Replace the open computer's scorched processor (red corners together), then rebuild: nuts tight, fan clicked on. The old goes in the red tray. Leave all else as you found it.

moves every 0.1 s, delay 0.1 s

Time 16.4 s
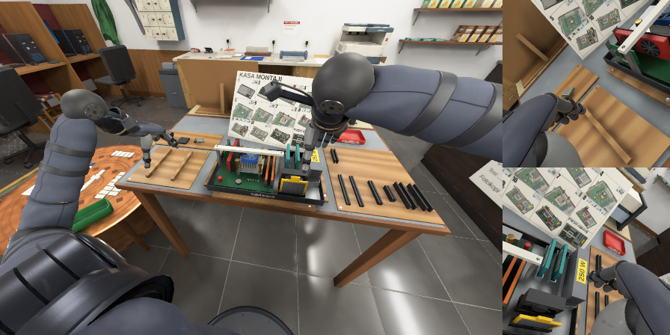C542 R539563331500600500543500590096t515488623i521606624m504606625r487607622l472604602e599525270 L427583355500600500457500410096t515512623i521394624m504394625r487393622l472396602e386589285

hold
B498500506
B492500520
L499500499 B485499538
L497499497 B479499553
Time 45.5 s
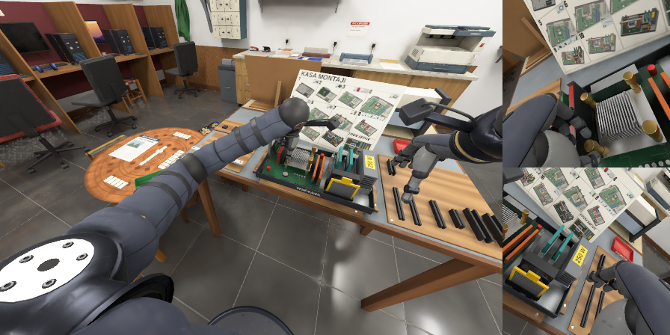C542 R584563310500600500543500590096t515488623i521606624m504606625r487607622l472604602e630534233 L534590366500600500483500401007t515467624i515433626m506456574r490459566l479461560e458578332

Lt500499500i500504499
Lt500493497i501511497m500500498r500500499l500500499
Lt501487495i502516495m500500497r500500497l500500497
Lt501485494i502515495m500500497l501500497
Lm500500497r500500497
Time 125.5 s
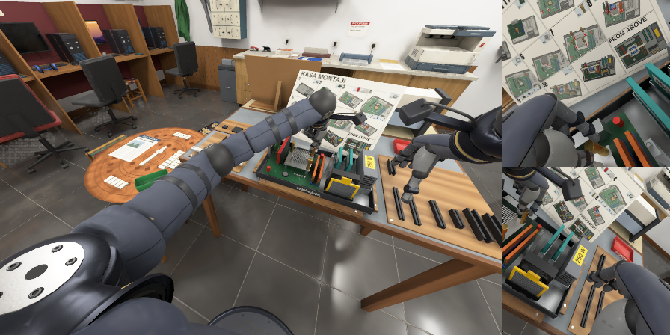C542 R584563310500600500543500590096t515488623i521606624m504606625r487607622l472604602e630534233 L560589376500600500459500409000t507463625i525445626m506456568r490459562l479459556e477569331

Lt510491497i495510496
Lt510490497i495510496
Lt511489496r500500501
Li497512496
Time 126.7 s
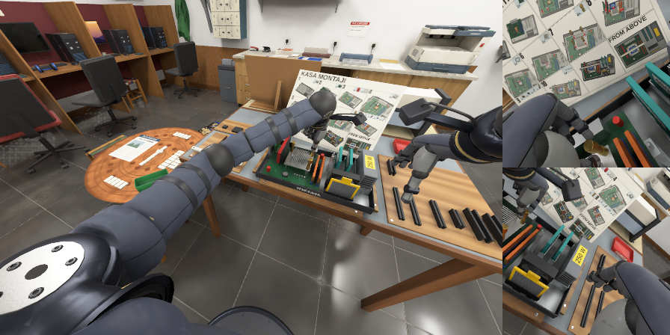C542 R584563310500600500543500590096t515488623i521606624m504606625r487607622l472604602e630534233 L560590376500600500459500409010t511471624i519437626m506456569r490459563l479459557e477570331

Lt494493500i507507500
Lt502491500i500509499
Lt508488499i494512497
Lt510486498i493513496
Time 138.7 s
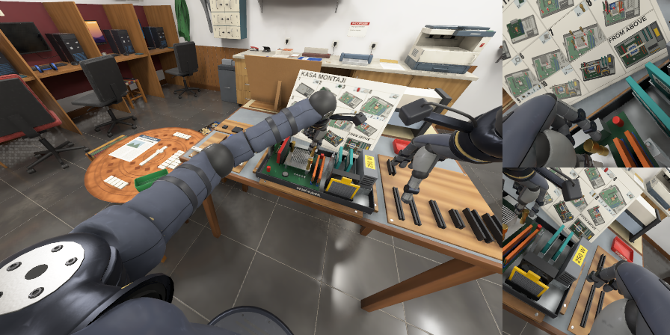C542 R584563310500600500543500590096t515488623i521606624m504606625r487607622l472604602e630534233 L560590376500600500459500409000t503466625i527445626m506456569r490459563l479459557e478570331

Lt511492499i495508497
Li496508497
Li497508497
Li498508498
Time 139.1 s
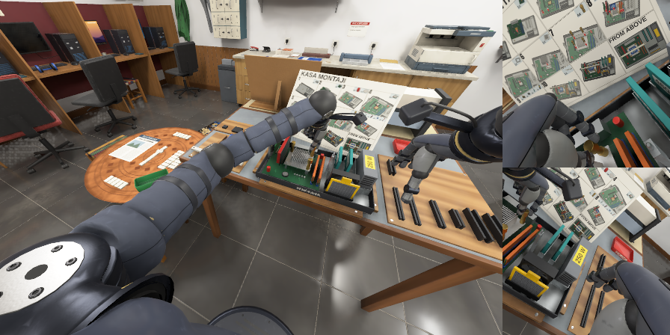C542 R584563310500600500543500590096t515488623i521606624m504606625r487607622l472604602e630534233 L561590376500600500459500409000t507464625i524445626m506456569r490459563l479459557e478569331

Li498508497
hold
hold
hold
hold
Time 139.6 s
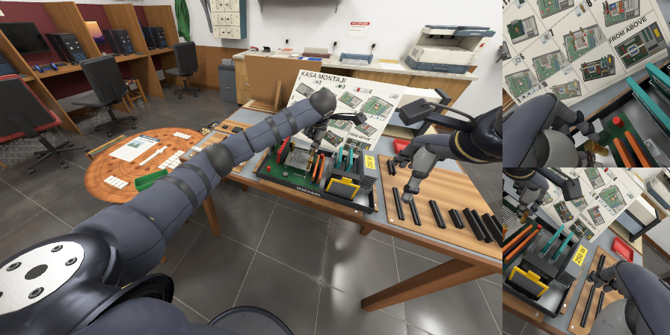C542 R584563310500600500543500590096t515488623i521606624m504606625r487607622l472604602e630534233 L561590376500600500459500409000t508464625i524444626m506456569r490459563l479459557e478569331

Lt504489497i497511496
Lt500495499i500505498
Lt495500499i504499499
Lt495502500i504498500
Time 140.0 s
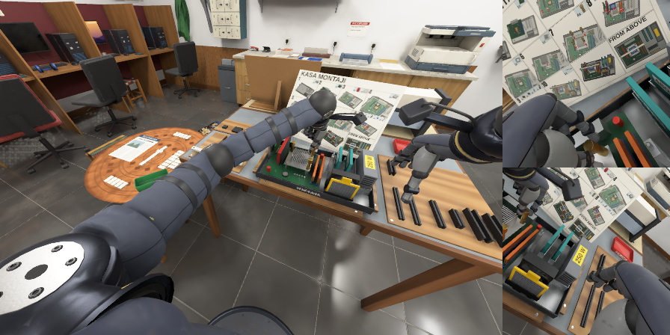C542 R584563310500600500543500590096t515488623i521606624m504606625r487607622l472604602e630534233 L561590376500600500459500409000t506464625i525445626m506456569r490459563l479459557e478569331

Lt499505500i500495500
Lt505507500i494494500
Lt510507500i490494500
Lt510506500i490496500
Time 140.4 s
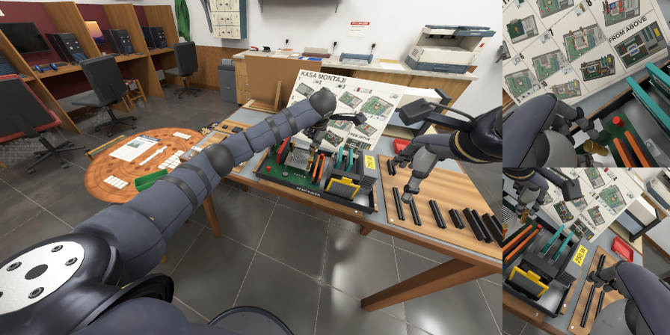C542 R584563310500600500543500590096t515488623i521606624m504606625r487607622l472604602e630534233 L560590376500600500459500409005t506467624i524439626m506456569r490459563l479459557e477570331

Lt500499500i500499500m500500501
Lt503500500i497499499m500501505r500500502l500501501
Lr500501503l500500502
Lt504495500i496504500l500501503
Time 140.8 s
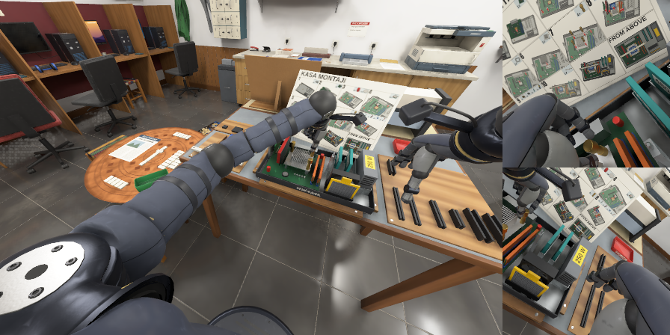C542 R584563310500600500543500590096t515488623i521606624m504606625r487607622l472604602e630534233 L560590376500600500459500409008t512470624i518437625m506456572r490459564l478460557e477570331

Li499503500
Li500504500
Lt500499500
Lt501495498i501507498m500500499l501500499
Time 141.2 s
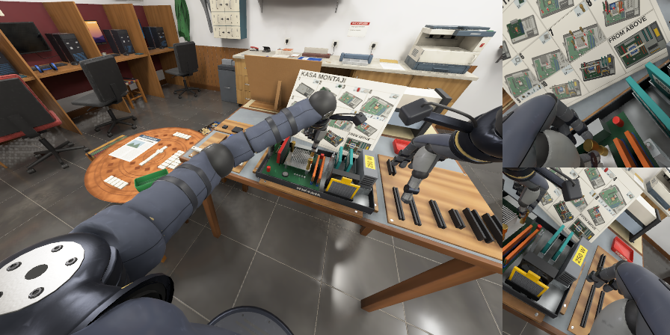C542 R584563310500600500543500590096t515488623i521606624m504606625r487607622l472604602e630534233 L560590376500600500459500409004t515467625i515438626m506457574r491460566l478461560e478570331

Lt501491497i502511497m500500497r500500497l501500497
Lt501488496i502512496
Lm500500497
Lm500500497r500500497l500500498
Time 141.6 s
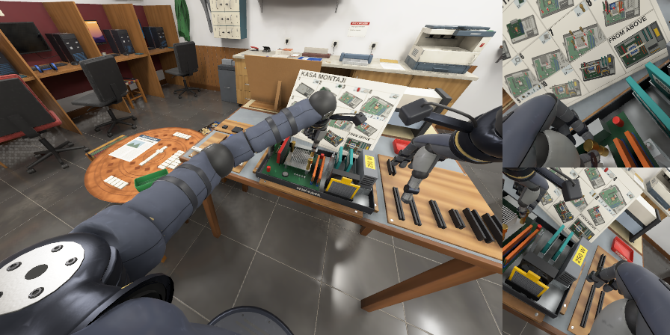C542 R584563310500600500543500590096t515488623i521606624m504606625r487607622l472604602e630534233 L560590376500600500459500409003t515466624i516440625m506456572r491460563l479460557e477570331

L500498500m500500497l500500498
L500497500m500500497r499500497l500500498
L500497500m500500497r499500497l500499498
L500497500
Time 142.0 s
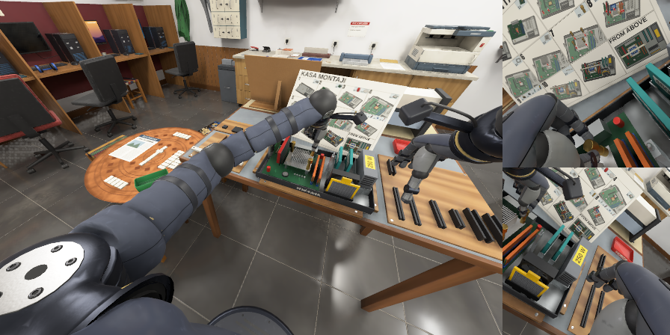C542 R584563310500600500543500590096t515488623i521606624m504606625r487607622l472604602e630534233 L561589376500600500459500409003t515466624i516440625m506456568r490460560l479460555e478569331

Lm500500497r500499497l500499498
hold
Lm500500497l500499498
hold
Lm500499498r500498499
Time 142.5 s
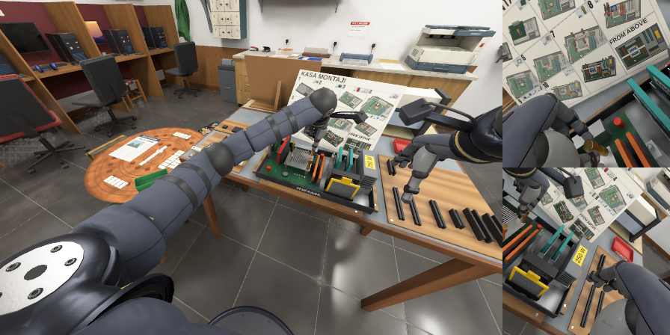C542 R584563310500600500543500590096t515488623i521606624m504606625r487607622l472604602e630534233 L561589376500600500459500409003t515466624i516440625m507456564r490459557l478459552e478569331

hold
L499498500
L499490500
L496480501
L484472504
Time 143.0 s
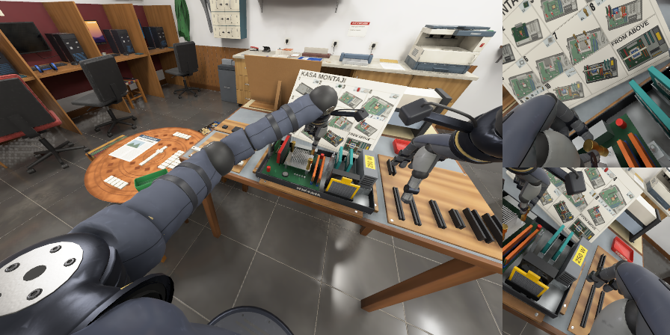C542 R584563310500600500543500590096t515488623i521606624m504606625r487607622l472604602e630534233 L560584376500600500459500409003t515466624i516440625m507455563r490458556l478458551e478567331

L469469509
L458472512
L452478514
L450483515
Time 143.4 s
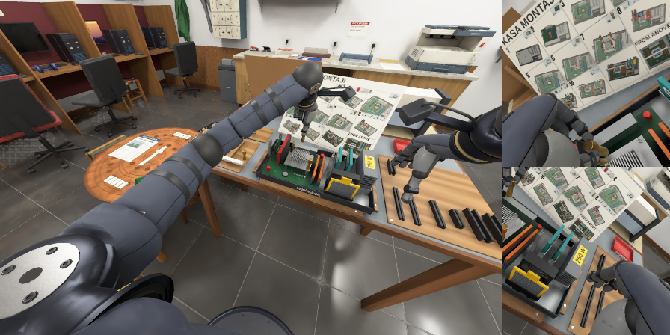C542 R584563310500600500543500590096t515488623i521606624m504606625r487607622l472604602e630534233 L546574380500600501459501409003t515466624i516440625m507455563r490458556l478458551e470564334

L449488515
L448494516e458501502
L447498516500500500500
L447504516500500499500
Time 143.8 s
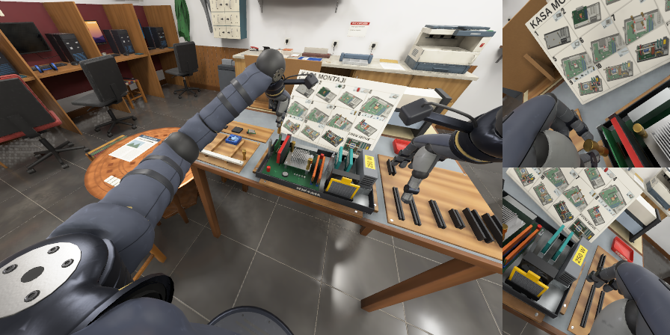C542 R584563310500600500543500590096t515488623i521606624m504606625r487607622l472604602e630534233 L524570387500600501459501409003t515466624i516440625m507455563r490458556l478458551e454564336

L449510515
L452518514
L456526514
L463536511
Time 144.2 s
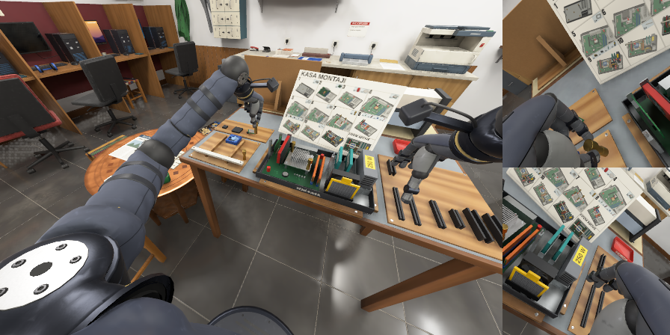C542 R584563310500600500543500590096t515488623i521606624m504606625r487607622l472604602e630534233 L503575393501600501458501409003t515466624i516440625m507455563r490458556l478458551e436568333

L471542509
L482543505
L491539502
L497529501e490509493
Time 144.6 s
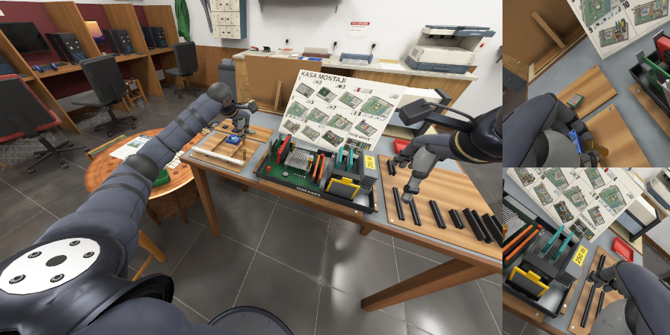C542 R584563310500600500543500590096t515488623i521606624m504606625r487607622l472604602e630534233 L492593396501600500458501409003t515466624i516440625m507455563r490458556l478458551e425576328

L499518500
L499508500t502489497
hold
hold
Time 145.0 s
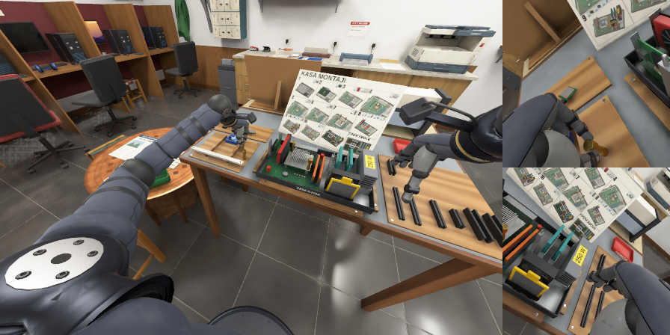C542 R584563310500600500543500590096t515488623i521606624m504606625r487607622l472604602e630534233 L491599397501600501458501409003t515466624i516440625m507455563r490458556l478458551e422578326

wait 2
Lt501491498i501508498
Lt500497499i500503499
Lt500501500i500499500
Lt500502500i500498500
